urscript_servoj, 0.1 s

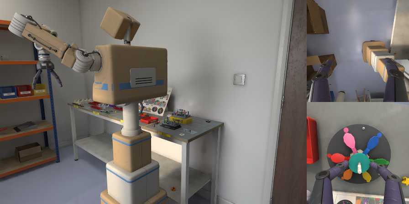R joints 37 14 18 53 0 -92 -29, 463 -465 57, 0 0 -100, 100 9 0, 51, tips 0 -30 146, 0 37 146. L joints 142 48 -124 114 -84 33 -122, 335 351 380, 0 0 -100, 0 -100 0, 126, tips 0 75 146, 0 -74 147. Torso joints 625. Base. Camera -924 749 501, 69 -70 -19, -72 -70 -1
servoj([0.6497, 0.2474, 0.3218, 0.9265, 0.0049, -1.6117, -0.5007]) # right
rq_move(151) # right
set_thumb([0.000, -0.030, 0.146]) # right
set_index([0.000, 0.037, 0.146]) # right
servoj([2.4823, 0.8306, -2.1585, 1.9951, -1.4654, 0.5729, -2.1255]) # left
rq_move(0) # left
set_thumb([0.000, 0.075, 0.146]) # left
set_index([0.000, -0.074, 0.147]) # left
set_torso([0.625])
set_base([0.000, 0.000, 0.0000])

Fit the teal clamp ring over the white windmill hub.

servoj([0.6513, 0.2482, 0.3219, 0.9026, 0.0041, -1.5885, -0.5004]) # right
rq_move(182) # right
set_thumb([0.000, -0.026, 0.145]) # right
set_index([0.000, 0.030, 0.145]) # right
